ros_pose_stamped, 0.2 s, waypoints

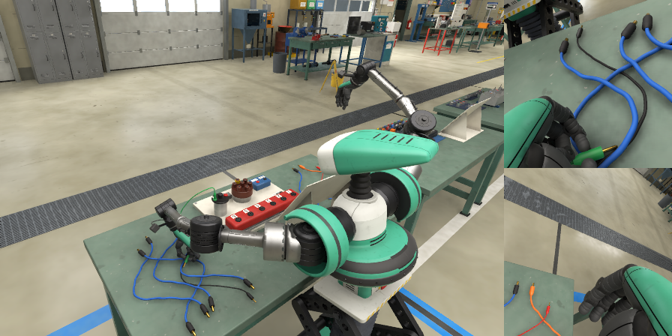R 519 -495 461, 1 0 -100, 92 -39 1, 27, tips 15 26 124, 21 68 126, 4 68 125, -12 69 122, -28 71 109. L 485 377 5, -8 13 -99, 85 53 0, 1, tips 18 -34 104, 19 -56 106, 6 -43 69, -10 -40 62, -21 -39 56. Base. Camera -349 776 917, 67 -56 -48, -63 -78 4
right_pose: {position: {x: 0.5192, y: -0.4954, z: 0.4615}, orientation: {x: 0.833, y: 0.554, z: 0.005, w: 0.002}}
right_gripper: {position: 0.0272}
right_thumb: {thumb_x: 0.0151, thumb_y: 0.0257, thumb_z: 0.1239}
right_index: {index_x: 0.0209, index_y: 0.0679, index_z: 0.1255}
right_middle: {middle_x: 0.0041, middle_y: 0.0679, middle_z: 0.1254}
right_ring: {ring_x: -0.0124, ring_y: 0.0693, ring_z: 0.1217}
right_little: {little_x: -0.0275, little_y: 0.0709, little_z: 0.1090}
left_pose: {position: {x: 0.4851, y: 0.3768, z: 0.0049}, orientation: {x: -0.483, y: -0.872, z: -0.035, w: 0.068}}
left_gripper: {position: 0.0010}
left_thumb: {thumb_x: 0.0179, thumb_y: -0.0338, thumb_z: 0.1044}
left_index: {index_x: 0.0188, index_y: -0.0564, index_z: 0.1060}
left_middle: {middle_x: 0.0063, middle_y: -0.0433, middle_z: 0.0694}
left_ring: {ring_x: -0.0097, ring_y: -0.0401, ring_z: 0.0615}
left_little: {little_x: -0.0207, little_y: -0.0395, little_z: 0.0557}
base: {forward: 0.0000, left: 0.0000, turn_left: 0.000}

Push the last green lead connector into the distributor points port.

right_pose: {position: {x: 0.5194, y: -0.4955, z: 0.4614}, orientation: {x: 0.833, y: 0.554, z: 0.005, w: 0.002}}
right_gripper: {position: 0.0278}
right_thumb: {thumb_x: 0.0152, thumb_y: 0.0257, thumb_z: 0.1239}
right_index: {index_x: 0.0209, index_y: 0.0681, index_z: 0.1255}
right_middle: {middle_x: 0.0041, middle_y: 0.0682, middle_z: 0.1254}
right_ring: {ring_x: -0.0124, ring_y: 0.0700, ring_z: 0.1217}
right_little: {little_x: -0.0274, little_y: 0.0708, little_z: 0.1089}
left_pose: {position: {x: 0.4847, y: 0.3766, z: 0.0038}, orientation: {x: -0.483, y: -0.872, z: -0.034, w: 0.068}}
left_gripper: {position: 0.0000}
left_thumb: {thumb_x: 0.0179, thumb_y: -0.0383, thumb_z: 0.1034}
left_index: {index_x: 0.0193, index_y: -0.0520, index_z: 0.1050}
left_middle: {middle_x: 0.0063, middle_y: -0.0433, middle_z: 0.0664}
left_ring: {ring_x: -0.0097, ring_y: -0.0400, ring_z: 0.0586}
left_little: {little_x: -0.0204, little_y: -0.0394, little_z: 0.0546}
base: {forward: 0.0002, left: -0.0001, turn_left: 0.000}
